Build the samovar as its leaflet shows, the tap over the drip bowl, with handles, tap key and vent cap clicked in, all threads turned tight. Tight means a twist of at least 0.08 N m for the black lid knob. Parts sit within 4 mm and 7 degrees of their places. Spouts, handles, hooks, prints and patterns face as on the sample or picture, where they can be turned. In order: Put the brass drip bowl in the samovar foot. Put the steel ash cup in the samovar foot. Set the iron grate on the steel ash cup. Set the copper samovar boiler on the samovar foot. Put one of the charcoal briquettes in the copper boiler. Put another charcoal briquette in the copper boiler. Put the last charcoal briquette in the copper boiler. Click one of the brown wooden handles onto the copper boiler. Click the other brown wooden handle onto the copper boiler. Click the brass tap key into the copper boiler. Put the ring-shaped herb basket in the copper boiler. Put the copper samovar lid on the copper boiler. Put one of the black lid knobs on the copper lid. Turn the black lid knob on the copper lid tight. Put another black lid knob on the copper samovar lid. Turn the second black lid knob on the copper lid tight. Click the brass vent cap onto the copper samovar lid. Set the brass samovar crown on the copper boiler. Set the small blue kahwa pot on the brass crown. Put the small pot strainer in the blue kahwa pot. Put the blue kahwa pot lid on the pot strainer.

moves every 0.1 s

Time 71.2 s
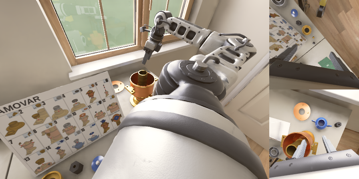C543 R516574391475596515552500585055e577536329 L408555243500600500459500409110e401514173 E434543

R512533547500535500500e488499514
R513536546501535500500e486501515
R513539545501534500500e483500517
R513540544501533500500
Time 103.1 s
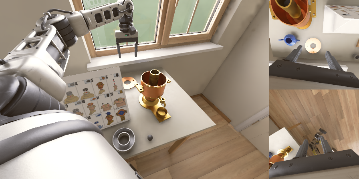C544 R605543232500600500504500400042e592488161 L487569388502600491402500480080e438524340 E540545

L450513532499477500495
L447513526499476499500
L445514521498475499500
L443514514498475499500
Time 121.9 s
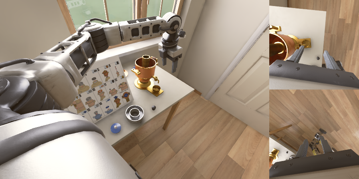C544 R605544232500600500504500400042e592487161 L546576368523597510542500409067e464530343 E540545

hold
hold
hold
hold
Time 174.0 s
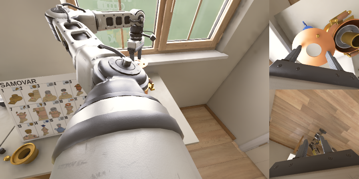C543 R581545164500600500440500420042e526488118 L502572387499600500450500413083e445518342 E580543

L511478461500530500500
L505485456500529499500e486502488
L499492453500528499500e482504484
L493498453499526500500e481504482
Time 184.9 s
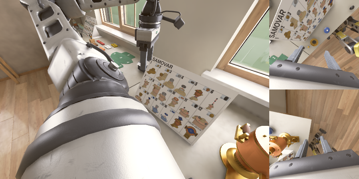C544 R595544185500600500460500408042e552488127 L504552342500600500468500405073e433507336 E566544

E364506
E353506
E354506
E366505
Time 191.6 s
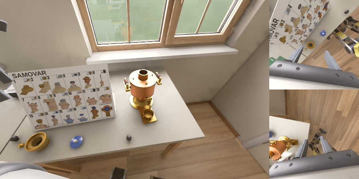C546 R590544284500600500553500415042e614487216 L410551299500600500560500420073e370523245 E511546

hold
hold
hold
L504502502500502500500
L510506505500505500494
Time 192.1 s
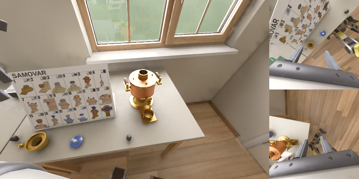C546 R590543284500600500553500415042e614487216 L411551299500600500559500419073e370523246 E511546

L519513510500510500500
L528519514500514500493
L536526517500519500500
L543533517500522500493
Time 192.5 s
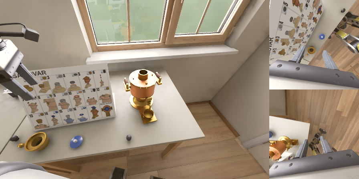C546 R590543284500600500553500415042e614487216 L422559305500600500541500409060e372527259 E511546

L547538514500525500500
L549539512500526500493e518522548
L549539507500526500500
L549539503501526499500
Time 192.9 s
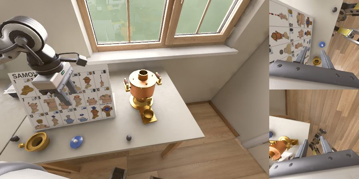C546 R590544284500600500553500415042e614487216 L440574310499600500509500400046e380538280 E511546

L549541498500526499500
L548540494500526500500
L548540490500526500500
L548540486501526499497
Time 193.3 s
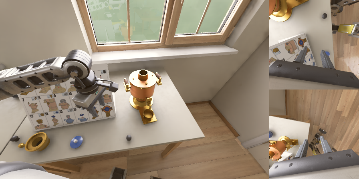C546 R590544284500600500553500415042e614487216 L461592308499600499470499405046e394552295 E511546

L546539481501526499500e538527521
L543537478500525500500
L539533478500522500500
L533530478500519499500
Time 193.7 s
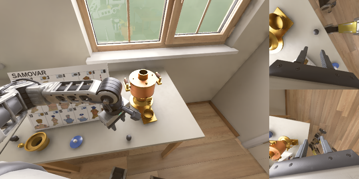C546 R590543284500600500553500415042e614487216 L483610299499600500433500425043e412563303 E511546

L525526481500514499500
L518521486500510500500
L511515492500506500500
L506510496500503499500
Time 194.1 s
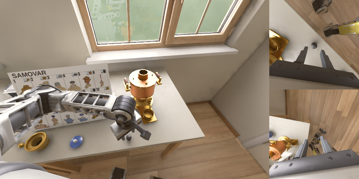C546 R590543284500600500553500415042e614487216 L491619292499600500422500438043e420569303 E511546

L502505498
hold
L500500500500500500500
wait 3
L499505501
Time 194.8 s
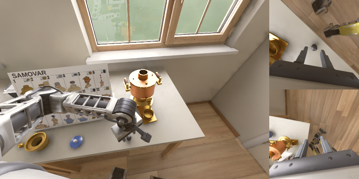C546 R590543284500600500553500415042e614487216 L492621292500600500421500439043e421569303 E511546

L499510501
L499516500
L500518500
L500515500
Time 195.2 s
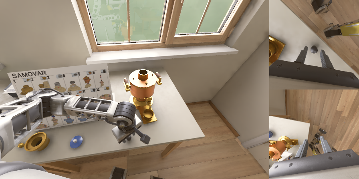C546 R590543284500600500553500415042e614487216 L492627292500600500421500438043e420571301 E511546

L500510500
L500505500
L500502500
hold
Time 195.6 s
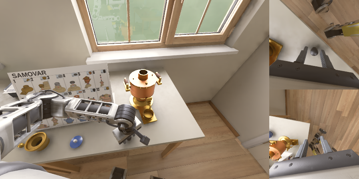C546 R590543284500600500553500415042e614487216 L492629292500600500421500439043e420572301 E511546

L500500500500500501460
L500500500500500501460
L500500500500500500475
hold
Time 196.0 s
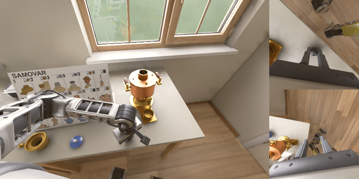C546 R590543284500600500553500415042e614487216 L492629292499600500421500439024e420572301 E511546

hold
hold
L500495500
L500487500
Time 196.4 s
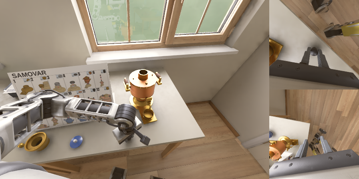C546 R590543284500600500553500415042e614487216 L492628292500600500421500439024e420572301 E511546

L500476500
L500465500
L500453500
L500445500e507473517
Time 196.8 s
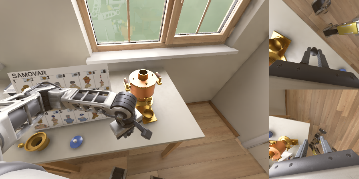C546 R590543284500600500553500415042e614487216 L492611292500600500421500438024e421567305 E511546

L500441501e507454524
L500440501e506438526
L500440500e506436520
L500440499e504442512
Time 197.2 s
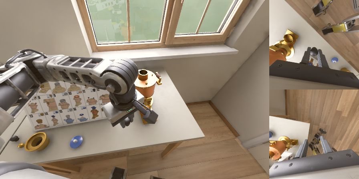C546 R590544284500600500553500415042e614487216 L492585292500600501421500438024e424544314 E511546

Re500500500 L500440500e503444505
L501443501e503450501
L503450505499497500500e501455497
L505460510499492500500e501466496
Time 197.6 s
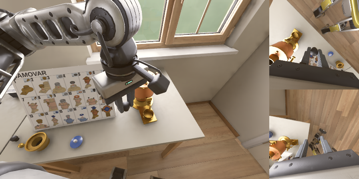C546 R590544284500600500553500415042e614487216 L492562294500600500423500436024e425522315 E511546

L509472520500486500500e504480498
L513481529500480500500e508489500
L517488536500475500500e511491501
L519491540500472500500e513484499
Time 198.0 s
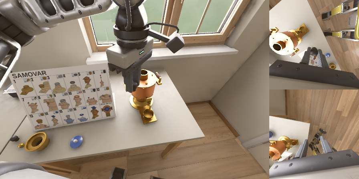C546 R590544284500600500553500415042e614487216 L497554304500600499443499418024e428515315 E511546

L520493542500470500500e514481498
L520495543501470500500
L520498543501470500500
L520501543501470500500
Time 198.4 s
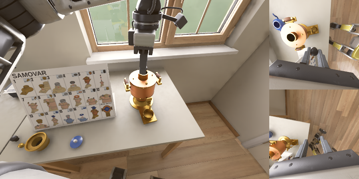C546 R590544284500600500553500415042e614487216 L507552325499600499490499401024e436509315 E511546

L520503543501470500500
L520505543501470500500
L520508542501471500500
L520511541501472500500
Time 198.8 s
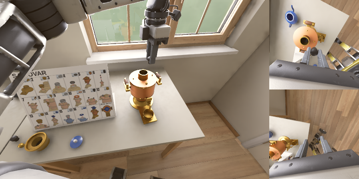C546 R590544284500600500553500415042e614487216 L516554343500600499534499406024e449510315 E511546

L518513536501474500500
L514517531501478500500
L511525522501485500500
L507533514500490500500
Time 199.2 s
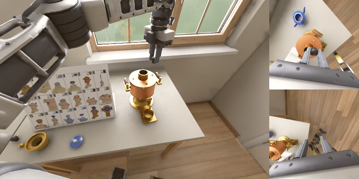C546 R590544284500600500553500415042e614487216 L521562355500600499559499419024e462514315 E511546

L504534507500495500500
L501530503
L500522500
L500513500
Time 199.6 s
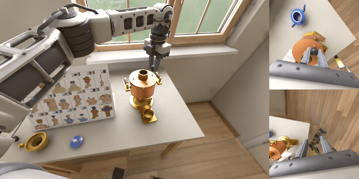C546 R590544284500600500553500415042e614487216 L522574356500600499561499421024e463521316 E511546

L500506500
L500502500
hold
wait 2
L500501500
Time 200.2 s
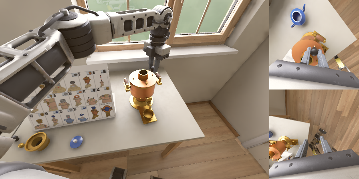C546 R590544284500600500553500415042e614487216 L522575356500600499561499421024e462522316 E511546

L500503500
L500505500
L500505500
L500505500
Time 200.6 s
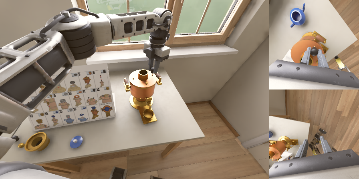C546 R590544284500600500553500415042e614487216 L522577356500600499561499421024e462522316 E511546

L500506500
L500506500
L500505500
L500505500
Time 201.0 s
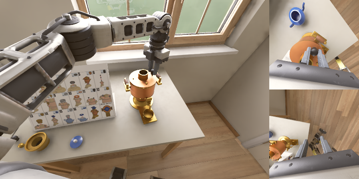C546 R590544284500600500553500415042e614487216 L522579356500600499561499421024e462524316 E511546

L500506500
L500506500
L500505500
L500503500
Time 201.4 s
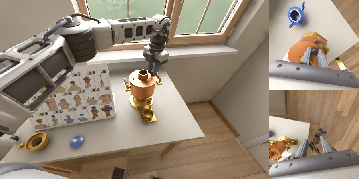C546 R590544284500600500553500415042e614487216 L522581356500600499561500421024e462525316 E511546

hold
hold
L500500500
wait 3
L500501500
L500502500501503499500
L500503500501520499500
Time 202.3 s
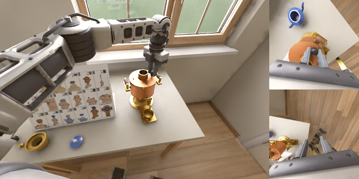C546 R590544284500600500553500415042e614487216 L522581356500600500557500418024e462525316 E511546

L500503500500539500500
L500503500500549501500
L500503500500551500500
L500503500500551500500
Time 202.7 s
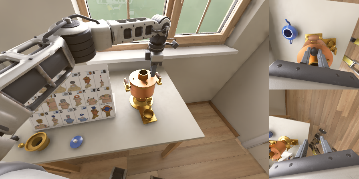C546 R590544284500600500553500415042e614487216 L522581356501600500490500400024e462525316 E511546

L500503499500550500500
L500503499500550500500
L500503499501551500500
L500503500501551500500
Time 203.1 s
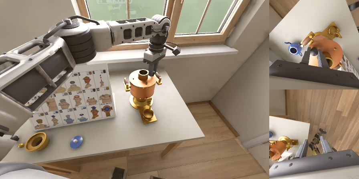C546 R590544284500600500553500415042e614487216 L522581356500600500425500433024e461526316 E511546

L500503500500551500500
L500503500500551500500
L500503500500551500500
L500503500500550500500
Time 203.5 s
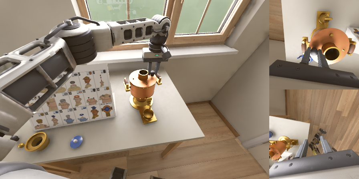C546 R590544284500600500553500415042e614487216 L522581356500600500400500493024e462526316 E511546

L500503500501550500500
L500503500501551500500
L499503500500548500500
L499503500500530500500
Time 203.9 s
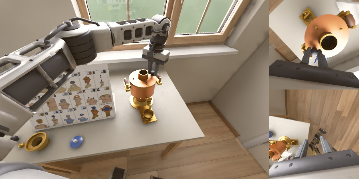C546 R590544284500600500553500415042e614487216 L522581356501600500424500565024e461527317 E511546

hold
L499503500500502501500
hold
hold
L499501500500500500510
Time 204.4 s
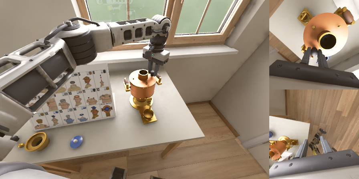C546 R590544284500600500553500415042e614487216 L522581356501600500427500568024e462527317 E511546

L499500500500500500506
hold
hold
hold
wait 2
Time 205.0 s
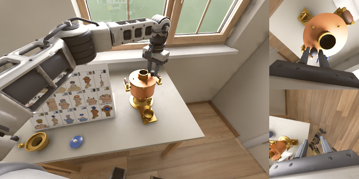C546 R590544284500600500553500415042e614487216 L522581356501600500427500568030e461527316 E511546

L500500500500479500500
L500500500500457500500
L500500500500449500500
L500500500499449500500
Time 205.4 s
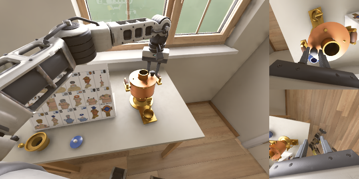C546 R590544284500600500553500415042e614487216 L522581356500600500401500516030e461527316 E511546

L500500500499449500500
L500500500500449500500
L500500500500449500500
L500500500500448500500
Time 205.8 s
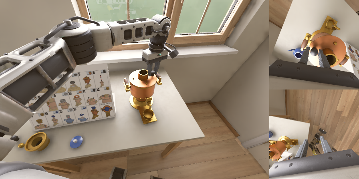C546 R590544284500600500553500415042e614487216 L522581356500600500418500443030e462526316 E511546

L500500500500448500500
L500500500500449500500
L500500500500449500500
L500500500500448500500
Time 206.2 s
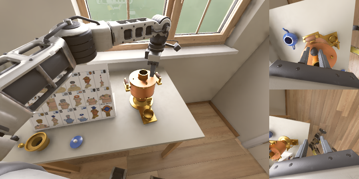C546 R590544284500600500553500415042e614487216 L522581356500600500481500402030e462526316 E511546

L500500500500448500500
L500500500500449500500
L500500500500449500500e499495499
L500500500500449500500
